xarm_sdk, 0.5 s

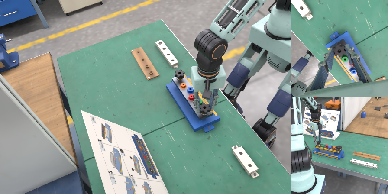R 523 47 102, 0 0 -100, 85 -53 0, 38. Camera 927 397 841, -28 -56 -78, -79 59 -13
arm.set_servo_cartesian([523.1, 47.1, 101.6, 179.7, 0.0, 58.2])
arm.set_gripper_position(232)

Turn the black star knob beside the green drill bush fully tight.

arm.set_servo_cartesian([524.1, 46.6, 101.6, 179.8, 0.1, 54.8])
arm.set_gripper_position(480)
